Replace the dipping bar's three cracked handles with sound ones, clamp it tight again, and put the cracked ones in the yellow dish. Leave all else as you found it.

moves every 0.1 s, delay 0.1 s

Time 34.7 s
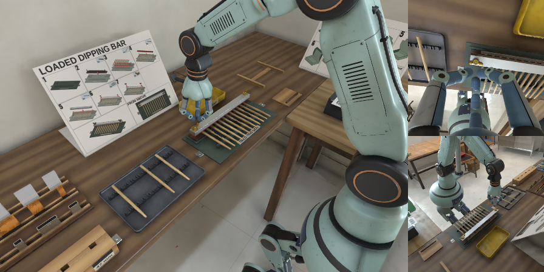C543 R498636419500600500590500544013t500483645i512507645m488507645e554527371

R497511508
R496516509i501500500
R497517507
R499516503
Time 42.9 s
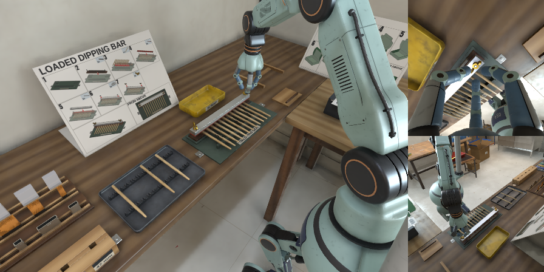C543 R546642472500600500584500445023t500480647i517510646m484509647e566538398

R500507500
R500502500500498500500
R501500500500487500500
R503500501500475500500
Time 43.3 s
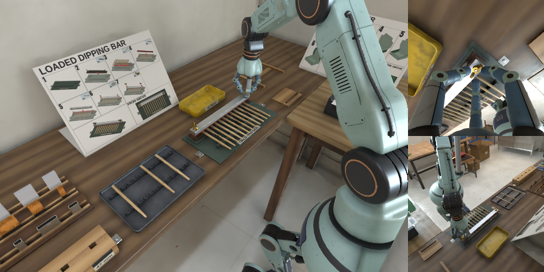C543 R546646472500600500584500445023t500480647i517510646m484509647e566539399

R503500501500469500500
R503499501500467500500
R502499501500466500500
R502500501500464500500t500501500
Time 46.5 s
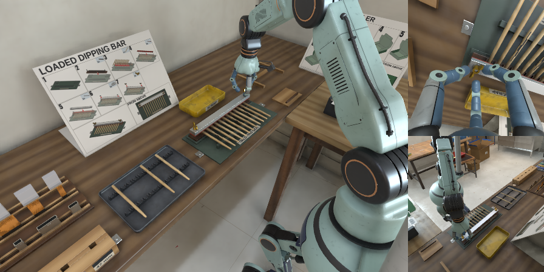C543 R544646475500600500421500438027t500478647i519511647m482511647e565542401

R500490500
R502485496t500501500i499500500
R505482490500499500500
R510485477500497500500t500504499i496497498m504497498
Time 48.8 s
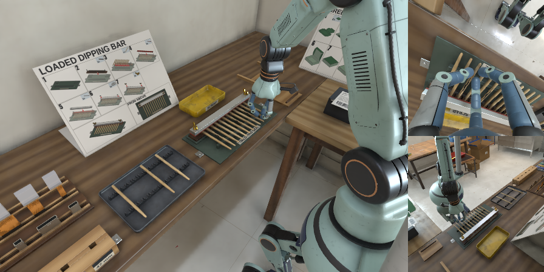C543 R556650441500600500431500427011t500486646i512507646m488507647e570525381

R499512498
R500510499
R500505500
hold
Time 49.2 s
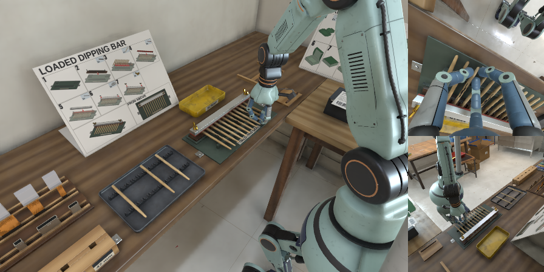C543 R556654440500600500431500428011t500486647i512507646m488507647e569526384

Ri496498500m504497500
hold
Ri496498500m505497500
Ri496497500m506497499
Ri495497500m506496499
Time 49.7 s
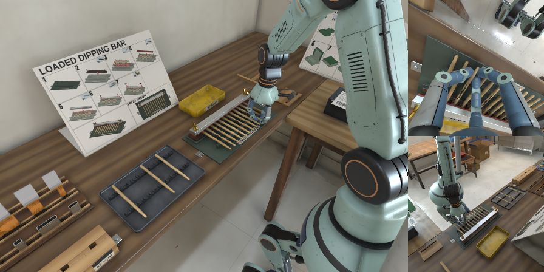C543 R556654440500600500431500427008t500486647i509505647m491506647e569527384

R500501500t500503499i497498498m504497498
Rt500508496i493495494m507494494
Rt500512494i488493491m512492491
Rt500512494i488493491m512491491
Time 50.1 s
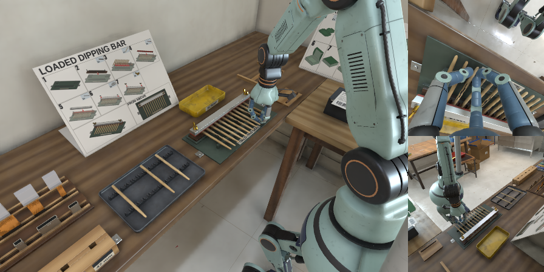C543 R556654440500600500431500427004t500486647i507504646m494505647e569527384

Ri488493492
R502499499m511491492
R505500496
R508500492
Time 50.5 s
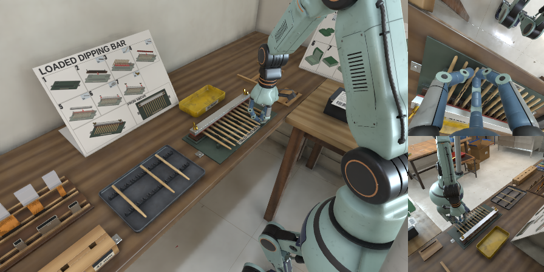C543 R556654440500600500431500427002t500487646i506504645m494504646e569527384

R510500490
R511499490
R511498490
R510493492
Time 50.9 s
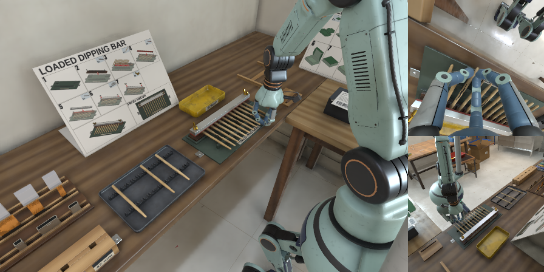C543 R560654436500600500431500427002t500487646i506504645m494504646e571525381

R506483495
R501475499
R497471501500501500500m510491493
R489473505500506500500
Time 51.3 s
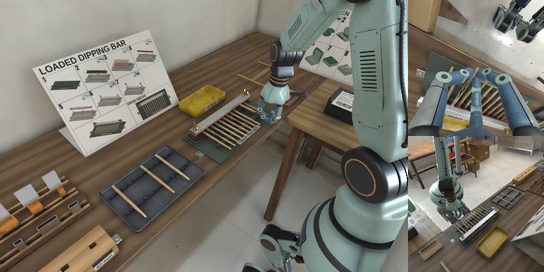C543 R562648434500600500431500427002t500487646i506504645m494504646e573521375

R476479510500513500500
R463487517500520500500
R453495522500526500500
R447500524499529500500
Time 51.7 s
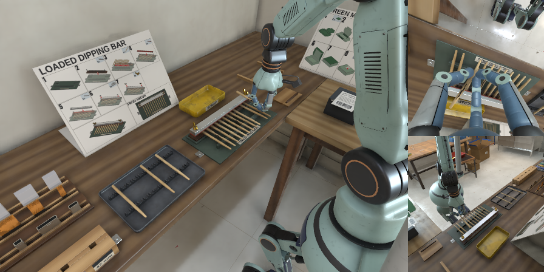C543 R553638438500600500419500441002t500487646i506504645m494504646e572521373

R445501524500530501500
R445500524500531501500
R446500524500531501500m509490493
R445501525501531501500
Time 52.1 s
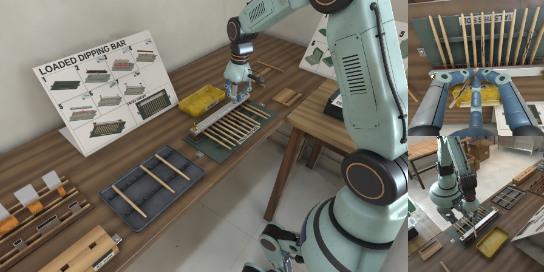C543 R529638449501600500401501483002t500487646i506504645m494504646e562529383

R445501525501530501500
R447500524500529501500
R452500521500527501500
R462502517501522502500
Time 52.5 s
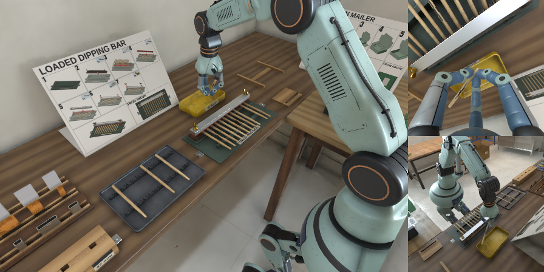C543 R505638460501600499404501529002t500487646i505504645m494504646e550543394

R476505511501514502500
R489505506501507501500
R496503502m513492492
hold
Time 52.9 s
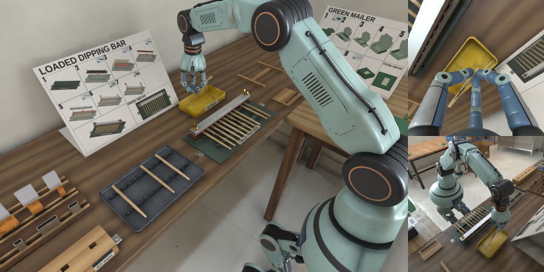C543 R494639466501600500414501550002t500487646i505504645m494504646e544553399

hold
hold
R502500502500509500500
R504501504500520500500
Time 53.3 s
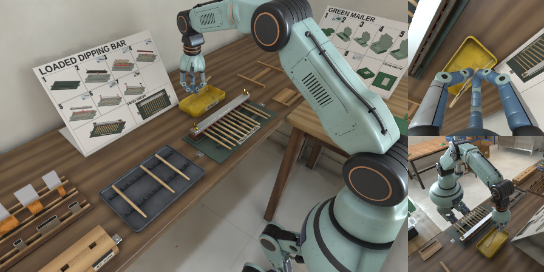C543 R493640466500600500414500551002t500487646i506504645m494504646e544553399

R507502505500530500500
R509503506501538500500
R509503507501542500500
R509503507501543500500
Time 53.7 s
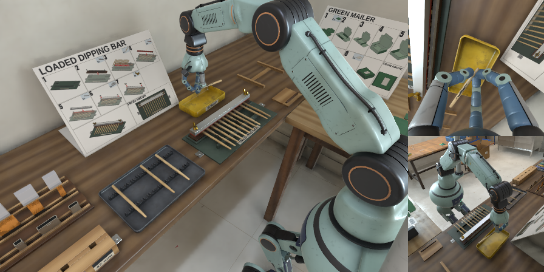C543 R496640468501600501443500582002t500487646i506504645m494504646e545554400

R510503507501542500500
R510503507502542500500
R509503507502543500500
R509502507501543501500
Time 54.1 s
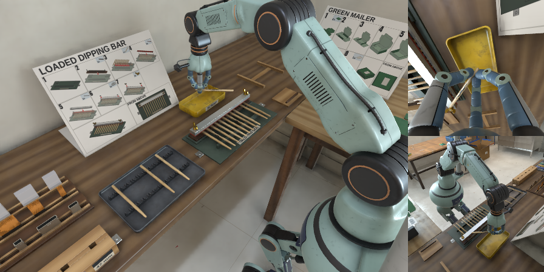C543 R500642471502600502504498600002t500487646i506504645m494504646e547554401

R510502507501543501500
R510503507502543501500
R509503507502542501500
R509502507502542501500
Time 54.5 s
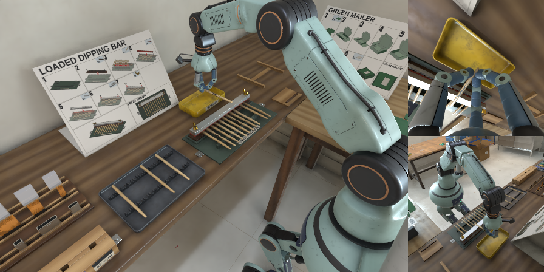C543 R505643474502600503565497576002t500487646i506504645m494504646e548554402

R509503507502543501500
R509503507502543501500
R509503507502542501500
R509503507503543501500
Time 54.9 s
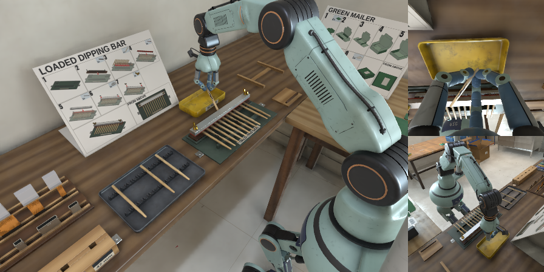C543 R509644477503600504598496521002t500487646i506504645m494504646e549554404

R509503507503543501500
R509504507502542502500
R508509506502536502500
R506514505502529501500
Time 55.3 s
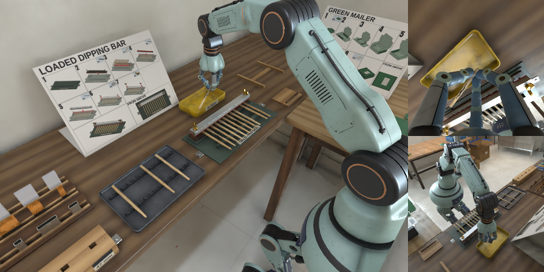C543 R513646480504600505590498457002t500487646i506504645m494504646e551555405

R503518502501517500500
R501520501
R500518500
R500515500500500500500t500508497i492495495m509494494
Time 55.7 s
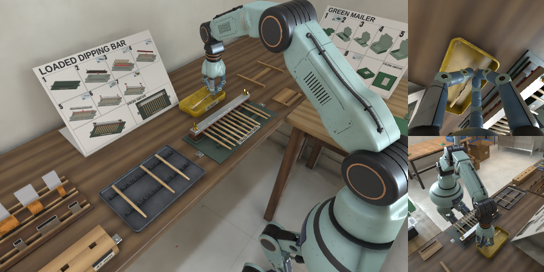C543 R515653481505600505575500434002t500487646i506504645m494504646e550558407

R500508500t500503499i497498498m503498498
Rt500499500i501501500m499501500
Rt500497500i503502500m497501500
Rm497501500
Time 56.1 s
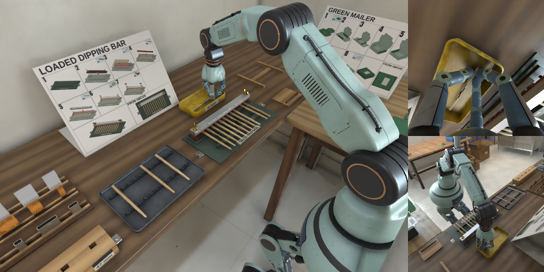C543 R515657481505600505575500434004t500486647i507505646m494505646e550560408

hold
hold
Rt500502500i503501501m496502500
Ri504501501m496502500
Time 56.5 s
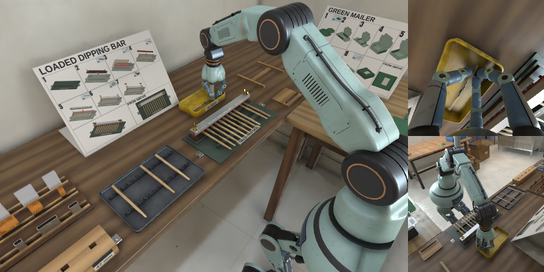C543 R515657481505600505575500434009t500483647i509506646m491506646e550560408

Rt500501500i504501501
hold
Ri501501500
hold
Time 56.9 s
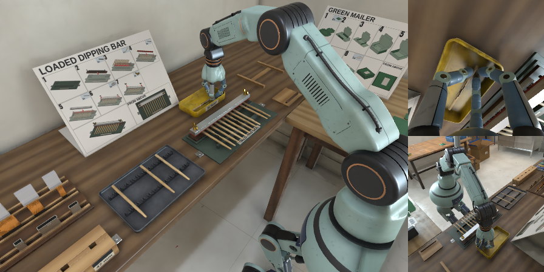C543 R515657481505600505575500434014t500485647i513507647m487508646e550560408

R500499500
R500493500
R500486500
R500477499500498500500
R499471496500495500500
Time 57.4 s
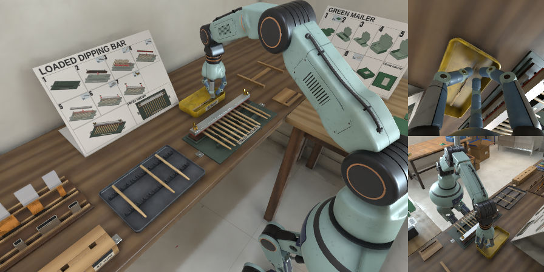C543 R515653481505600505575500434014t500485647i513508646m487508646e550559407

R496473487499483499500
R492479478498470498500t500499500i501500500m499500500
R489488471497458498500
R488496466497451498500
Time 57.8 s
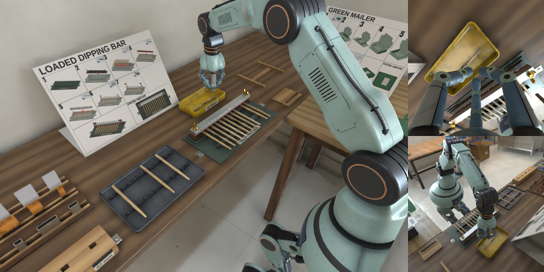C543 R512642474504600505593498463015t500484647i513508646m487508646e551551402

R487499463497448498500
R487499463497448498500i501501500
R487500464497449498500
R487500464497448498500
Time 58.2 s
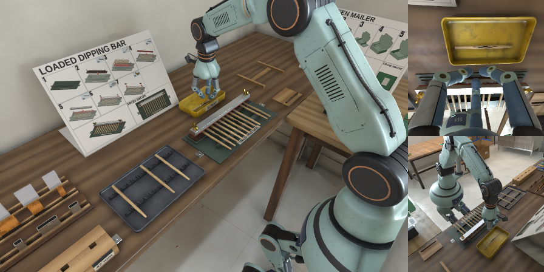C543 R506641458504600504591495540016t500484647i514508646m486508647e550542393

R488500464497448498500
R487500464498448499500t500499500m499500500
R487500464498448499500
R487500463497448498500
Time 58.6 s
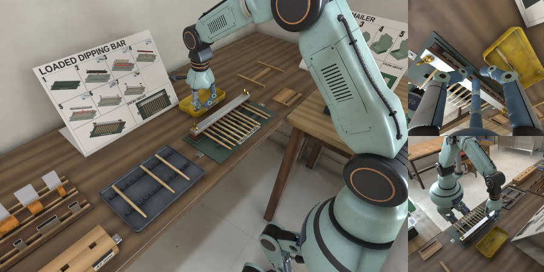C543 R500642442502600504535495593017t500483647i515509646m486508647e549537384

R487500463497447498500
R487500464498447499500m499501500
R488500464498448499500
R487500464498448499500
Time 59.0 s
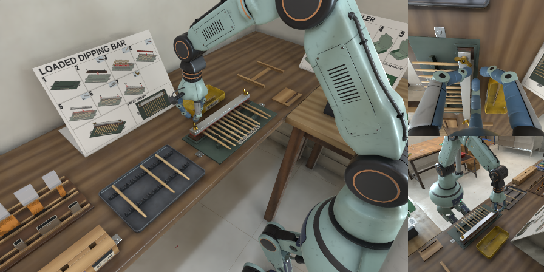C543 R494642426502600503457498590018t500483647i515509646m485508647e549533377

R487500463498448499500
R487500464498449499500t500499500i501500500
R487500464498448499500
R487500463498447500500
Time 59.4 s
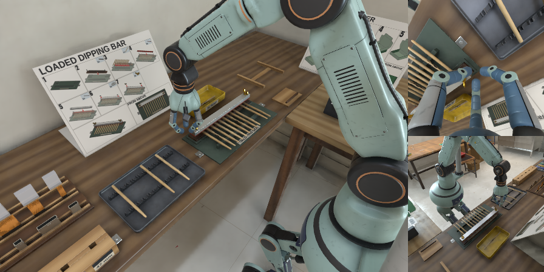C543 R488642410502600502405501532019t500483647i515509646m485509647e548530371

R487500463498448500500
R487500464499449500500i501501500m499500500
R488503465499449500500
R489506468499454500500
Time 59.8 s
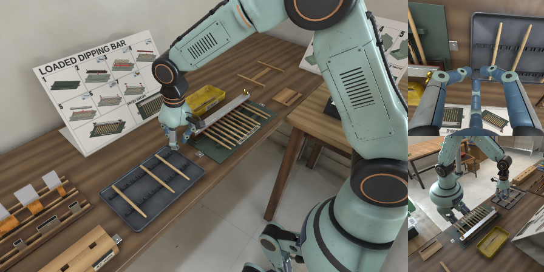C543 R483642394500600501411501454020t500482647i516509646m484509647e547528365

R493511480499470500500
R497513492499488500500
R499509498500497500500
hold
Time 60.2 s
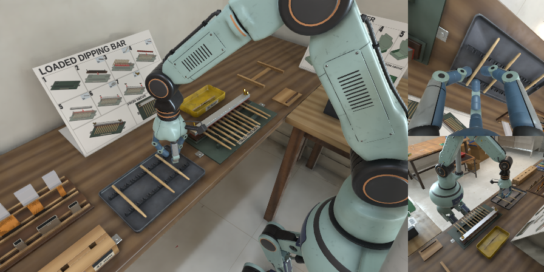C543 R480646387501600500434500425021t500482647i516509647m484509647e544530363

hold
hold
hold
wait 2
R497505498
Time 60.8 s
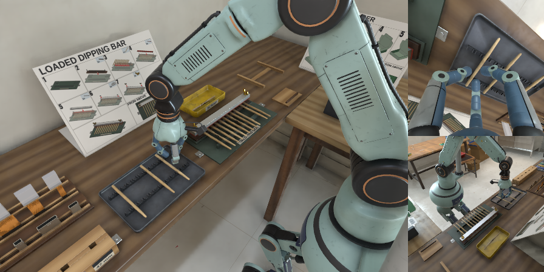C543 R480646386500600500434501425021t500482647i516509647m484509647e544530363

R493510496
R492513496499501500500
R494513497
R496513499
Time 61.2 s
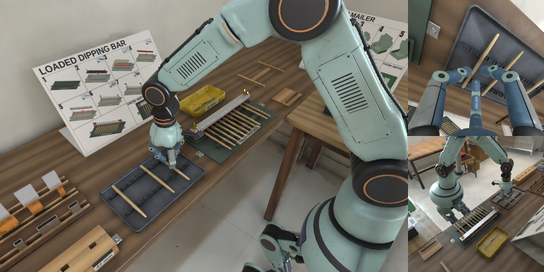C543 R477651385500600500433500426021t500482647i516509647m484509647e541532363

R498512500
R500510500
R501508500
R500505500
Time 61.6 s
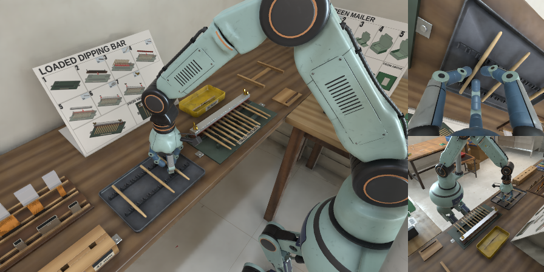C543 R477656385500600500433500426021t500482647i516509647m484509647e538535364

hold
hold
Rt500505500i496498500m504498500
hold
Rt500505500i496498500m505498500
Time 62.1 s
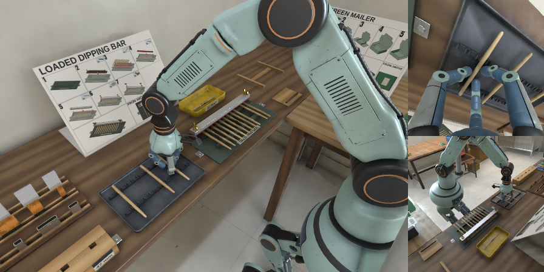C543 R477657385500600500433500426019t500483647i516509647m484509647e538535364

Rt500501500i496497500m505497500
Ri496497500m505497500
Ri495497500m505497500
Rt500500499i495497499m501499499
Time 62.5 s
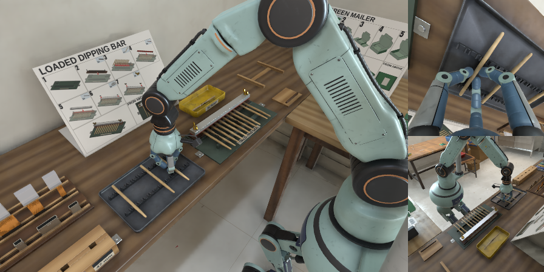C543 R477657385500600500433500426011t500485647i511507647m489507647e538535364

Ri495496499
Rt500502499i499498499m501498499
Rt500506498i496497497m506496497
Rt500509496i492495494m510494495
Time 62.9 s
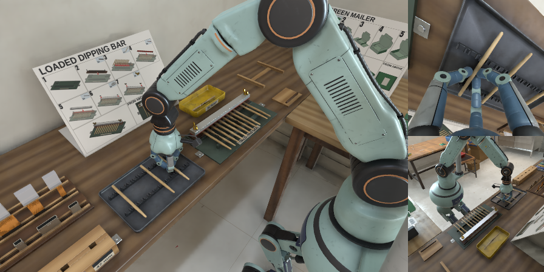C543 R476657385500600500433500426008t500484647i507505647m491506647e538535364

R500499500
R500493500i493495496m507495496
R500486500t500507497m507495496
R500479500
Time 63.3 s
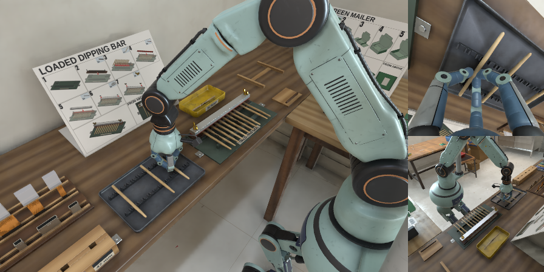C543 R476655385500600500433500426003t500486646i506505645m494505646e538535364

R501475500
R504473503
R508475507
R518481515
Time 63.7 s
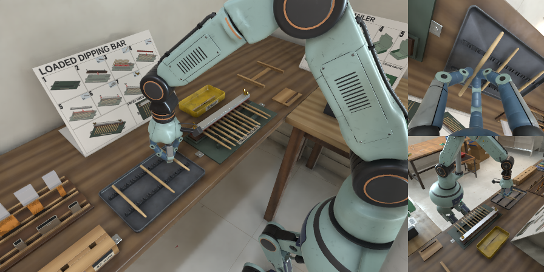C543 R477645385500600500433500426004t500485647i506505646m494505646e543530363

R528487523499501499500
R537493531499501498500
R543498536499500498500
R545500538499500498500
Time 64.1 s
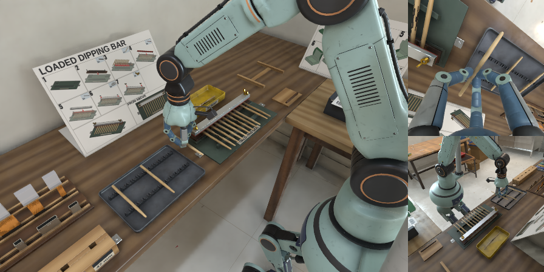C543 R489639395501600498433499426004t500485647i506505646m494505646e552525364

R546500539499500498500
R546500538499500497500
R546500539499501497500
R546500539
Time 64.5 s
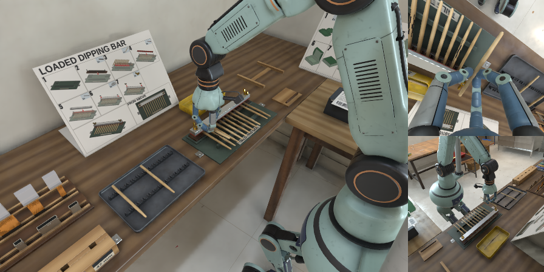C543 R509638411503600496432499426004t500485647i506505646m494505646e559523368

R546501539499500498500
R545501538499500497500
R546501539499500497500
R545502537
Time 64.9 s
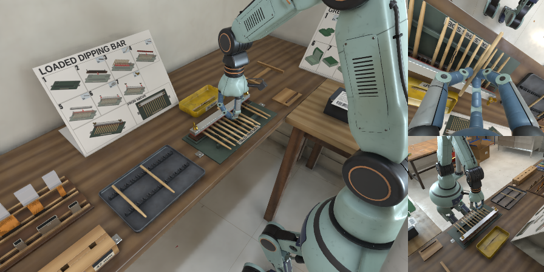C543 R530639428505600494432499427004t500485647i506505646m494505646e564523373

R542505535500500498500
R531514527500500497500
R519523517500500498500
R510523508
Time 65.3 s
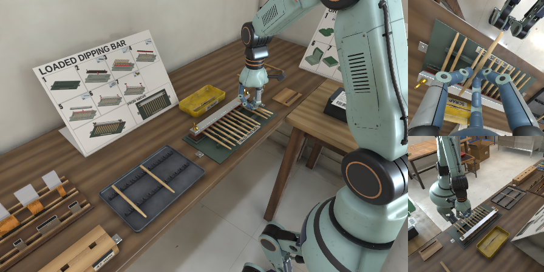C543 R548641442507599492432499427004t500485647i506505646m494505646e567526382

R504517503
R501509501
hold
hold
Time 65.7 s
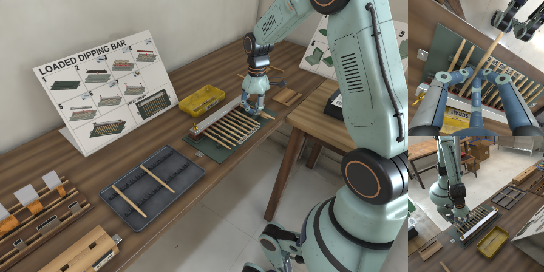C543 R550649445508599492432500427004t500485647i506505646m494505646e566530387

hold
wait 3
R498502501
R497505503499500499500
R496506504
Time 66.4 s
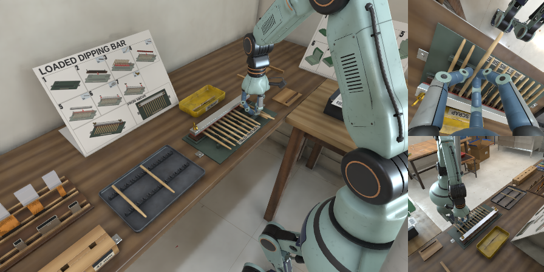C543 R550649445508599492432500427004t500485647i506505646m494505646e566530387

R496506503
R497505502
R499504502
hold
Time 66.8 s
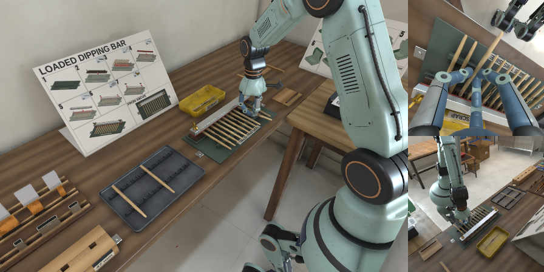C543 R549652446509599491432500427004t500485647i506505646m494505646e564532390

R500501500t500506498i495496497m505496497
Rt500502499i498499499m502499499
Rt500499500i501501500m499501500
Rt500497500i503502500m497502500
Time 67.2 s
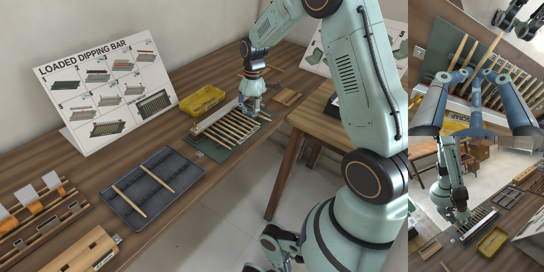C543 R549653446509599492432500427005t500485647i506505646m494505646e564532390

Rt500496500i504502500m496502500
Ri503501500m497501500
Rt500500499i505502500m495502500
Rt500502500
